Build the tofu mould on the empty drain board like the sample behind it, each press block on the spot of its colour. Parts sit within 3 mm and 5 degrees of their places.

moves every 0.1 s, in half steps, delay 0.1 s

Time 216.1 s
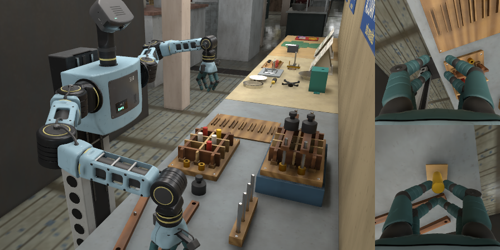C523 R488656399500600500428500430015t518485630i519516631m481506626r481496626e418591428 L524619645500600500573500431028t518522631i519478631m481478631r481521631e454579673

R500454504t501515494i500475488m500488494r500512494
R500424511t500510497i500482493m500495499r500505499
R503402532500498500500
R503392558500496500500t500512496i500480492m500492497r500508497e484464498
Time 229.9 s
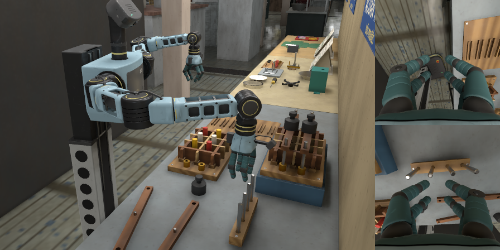C523 R542631469500600499457500410029t519478631i519523631m481522631r481478631e463582464 L505619695500600500586500450028t518522631i519478631m481478631r481521631e432579702

B498514519
hold
hold
hold
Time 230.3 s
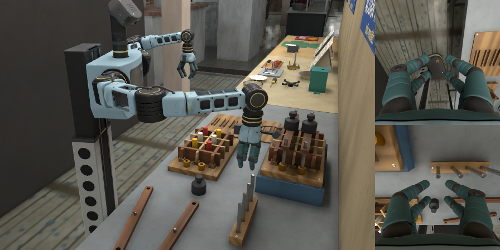C523 R548631479500600500461500408029t519478631i519523631m481522631r481478631e471582476 L499619704500600500589500454028t518522631i519478631m481478631r481521631e424579711

hold
hold
hold
hold
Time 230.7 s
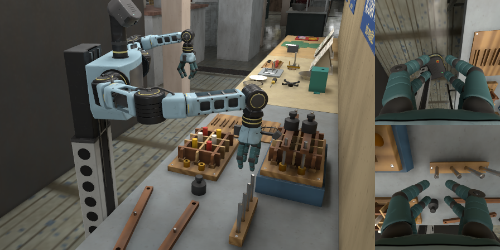C523 R547631480500600500461500408029t519478631i519523631m481522631r481478631e471582475 L499619704500600500589500454028t518522631i519478631m481478631r481521631e424579711

hold
hold
hold
hold
R498508502
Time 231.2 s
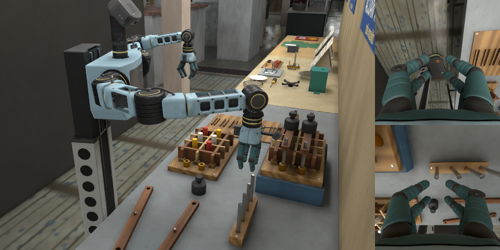C523 R548631479500600500461500408029t519478631i519523631m481522631r481478631e471582475 L499619703500600500589500454028t518522631i519478631m481478631r481521631e424579711

R498518502
R500524502
R500524502
R498516502
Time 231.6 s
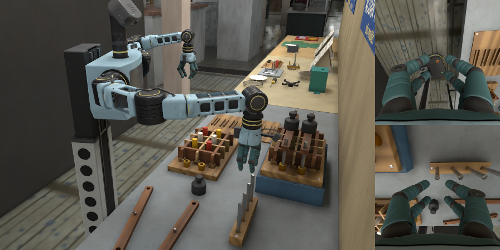C523 R548633480500600500461500408029t519478631i519523631m481522631r481478631e471583475 L499619703500600500589500454028t518522631i519478631m481478631r481521631e424579711

hold
hold
R498500500
hold
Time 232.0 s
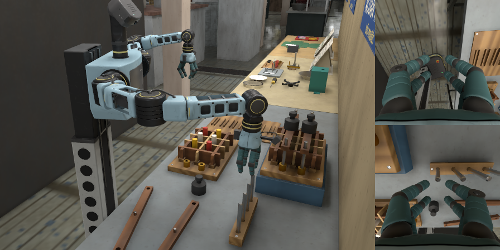C523 R548635480500600500461500408029t519478631i519523631m481522631r481478631e471583475 L499619703500600500589500454028t518522631i519478631m481478631r481521631e424579711

hold
R498508500
R498518498
R498534498
R498542498
R498540500
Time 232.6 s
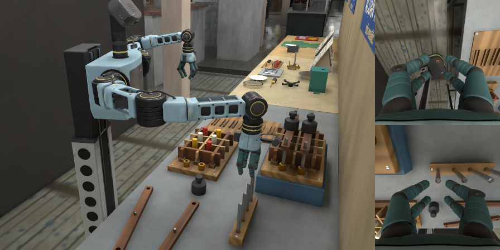C523 R548637480500600500461500408029t519478631i519523631m481522631r481478631e471584475 L499619703500600500589500454028t518522631i519478631m481478631r481521631e424579711

R498530500
R498518500
hold
hold
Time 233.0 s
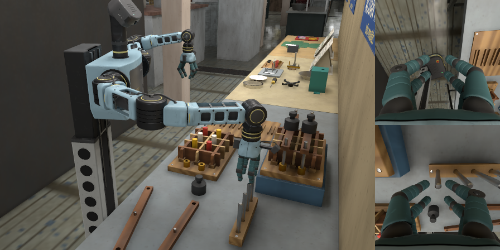C523 R548643480500600500461500408029t519478631i519523631m481522631r481478631e471586475 L499619703500600500589500454028t518522631i519478631m481478631r481521631e424579711

hold
hold
Rt500504500i500496500m500495500r500505500
hold
Rt500504500i500496500m500495500r500505500
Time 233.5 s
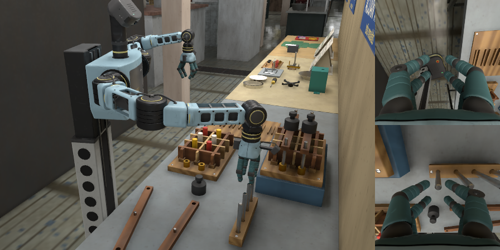C523 R548644480500600500461500408025t519480631i519521631m481520631r481480631e471587475 L499619703500600500589500454028t518522631i519478631m481478631r481521631e424579711

Rt500504500i500496500m500495500r500505500
Rt500504500i500496500m500495500r500505500
Rt500504500i500496500m500495500r500505500
Rt500504500i500496500m500495500r500505500
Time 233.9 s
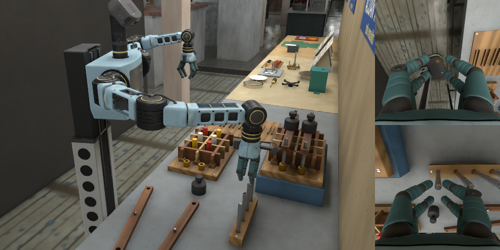C523 R548644480500600500461500408017t519484631i519517631m481515631r481485631e471587475 L499619703500600500589500454028t518522631i519478631m481478631r481521631e424579711

Rt500504500i500496500m500495500r500505500
Rt500504500i500496500m500495500r500505500
Rt500499500i500501500m500495500r500505500
Rt500499500i500501500m500495500r500505500
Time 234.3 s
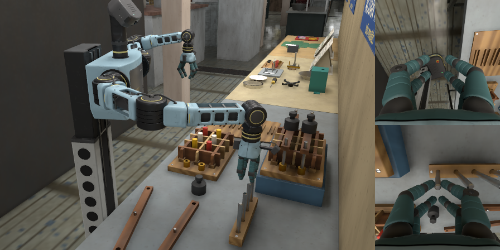C523 R548644480500600500461500408009t519488631i519514631m481509631r481491631e471587475 L499619703500600500589500454028t518522631i519478631m481478631r481521631e424579711

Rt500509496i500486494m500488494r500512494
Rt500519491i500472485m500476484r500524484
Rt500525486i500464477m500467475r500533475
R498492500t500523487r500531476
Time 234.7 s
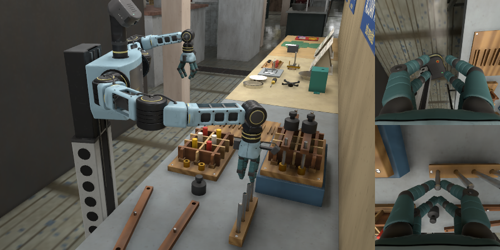C523 R548644480500600500461500408006t519490630i519512630m481505630r481495630e471587475 L499619703500600500589500454028t518522631i519478631m481478631r481521631e424579711

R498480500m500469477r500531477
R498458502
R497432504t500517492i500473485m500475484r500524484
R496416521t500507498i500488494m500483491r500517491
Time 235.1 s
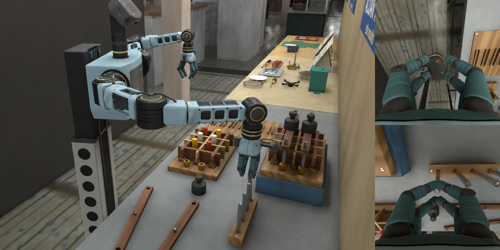C523 R548640480500600500461500408000t519495628i519505628m481505630r481495630e471586475 L499619703500600500589500454028t518522631i519478631m481478631r481521631e424579711

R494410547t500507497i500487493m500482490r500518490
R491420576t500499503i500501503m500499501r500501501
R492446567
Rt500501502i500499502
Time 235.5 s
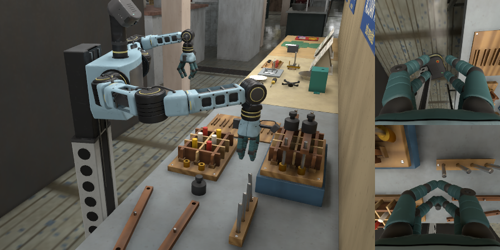C523 R548628486501600500461500408000t519494629i519506629m481506631r481494631e472581476 L499619703500600500589500454028t518522631i519478631m481478631r481521631e424579711

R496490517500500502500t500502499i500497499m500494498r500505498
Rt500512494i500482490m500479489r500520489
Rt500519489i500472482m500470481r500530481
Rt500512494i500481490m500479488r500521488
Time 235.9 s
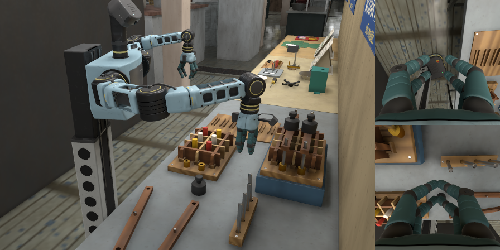C523 R547625491500600500461500408000t519495630i519506630m481505631r481494631e473580477 L499619703500600500589500454028t518522631i519478631m481478631r481521631e424579711

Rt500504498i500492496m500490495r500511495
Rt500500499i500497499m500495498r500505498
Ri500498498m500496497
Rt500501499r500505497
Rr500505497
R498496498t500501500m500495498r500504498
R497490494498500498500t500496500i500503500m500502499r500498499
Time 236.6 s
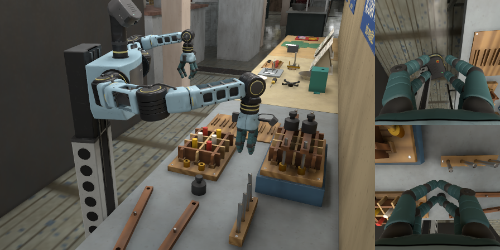C523 R547625491500600500461500408000t519494630i519507630m481507631r481494631e473580477 L499619703500600500589500454028t518522631i519478631m481478631r481521631e424579711

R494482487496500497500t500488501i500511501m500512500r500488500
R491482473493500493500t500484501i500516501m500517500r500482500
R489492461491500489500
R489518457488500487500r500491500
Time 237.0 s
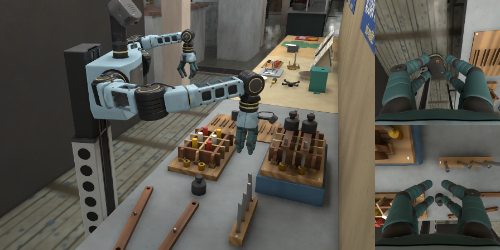C523 R547623489502600497461498408021t519481631i519518631m481518631r481482631e472579476 L499619704500600500589500454028t518522631i519478631m481478631r481521631e424579711

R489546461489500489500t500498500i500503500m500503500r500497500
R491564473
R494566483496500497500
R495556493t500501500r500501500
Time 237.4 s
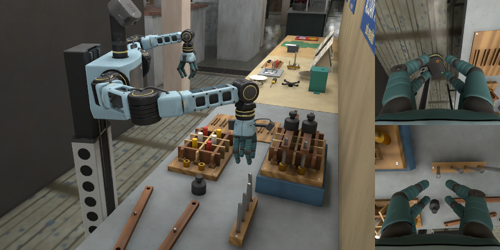C523 R546630483507599492461495408029t519477631i519523631m481523631r481477631e467581472 L499619703500600500589500454028t518522631i519478631m481478631r481521631e424579711

R498538496m500499500
R498522500i500499500
hold
hold
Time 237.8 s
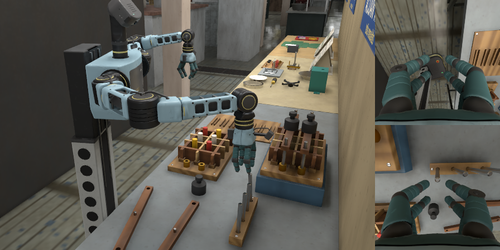C523 R546636483507599491461495408029t519478631i519523631m481523631r481477631e466584471 L499619703500600500589500454028t518522631i519478631m481478631r481521631e424579711

hold
hold
R498508498
R498518498502500498500
R500532496
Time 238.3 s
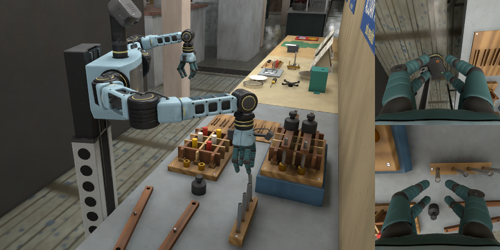C523 R546636483508599491461495408028t519478631i519522631m481522631r481478631e466584471 L499619703500600500589500454028t518522631i519478631m481478631r481521631e424579711

R500542496
R500540496
R500532498
hold
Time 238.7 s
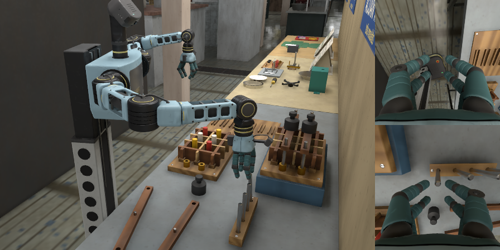C523 R546642482508599492461496408028t519478631i519522631m481522631r481478631e466586471 L499619703500600500589500454028t518522631i519478631m481478631r481521631e424579711

hold
R498502498
hold
hold
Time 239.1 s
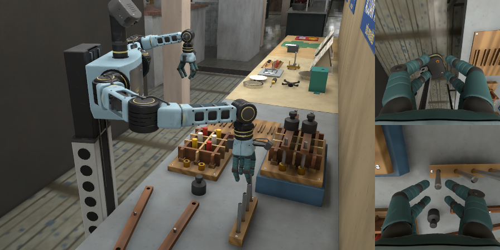C523 R546644482508599492461496408028t519478631i519522631m481522631r481478631e466587471 L499619703500600500589500454028t518522631i519478631m481478631r481521631e424579711

Rt500505500i500495500m500495500r500505500
hold
Rt500505500m500495500r500505500
Rt500505500i500495500m500495500r500505500
Rt500505500i500495500m500495500r500505500
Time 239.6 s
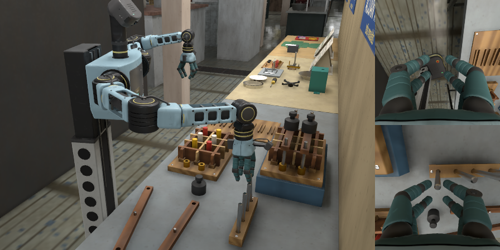C523 R546644482508599492461496408019t519483631i519518631m481518631r481482631e466587471 L499619703500600500589500454028t518522631i519478631m481478631r481521631e424579711

Rt500505500m500495500r500505500
Rt500505500i500495500m500495500r500505500
Rt500505500i500495500m500495500r500505500
Rt500500499i500501500m500495500r500505500
